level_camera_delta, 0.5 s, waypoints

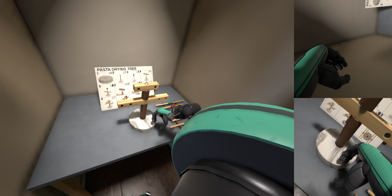R 111 449 362, -16 98 -7, -57 -4 82, 48, tips 15 15 124, 24 78 126, 6 78 126, -10 40 66, -21 39 59. L -337 -141 221, -76 64 -8, -3 -15 -99, 20, tips 15 -30 125, 21 -64 125, 4 -64 125, -12 -65 122, -28 -67 109. Base. Head -45 31. Camera 532, 6 60 80, 99 -10 0

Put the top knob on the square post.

R501500501500500500501t500500500i500500500r500500500l500500500 L503499501500500500501t500501500i500499500m500500500l500500500 B475407499
